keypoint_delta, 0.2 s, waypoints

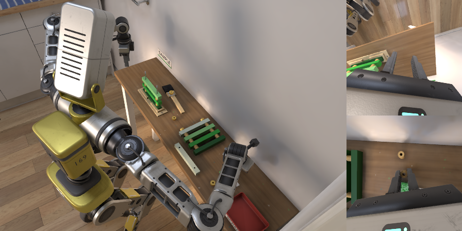R 296 928 542, 28 91 32, 75 0 -66, 17. L -224 833 1093, 0 100 0, -3 0 100, 38. Base. Camera 973, 2 76 65, 100 -2 0

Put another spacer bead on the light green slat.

R465478537506500493483500517 L500500499501500502499501502 B500500500
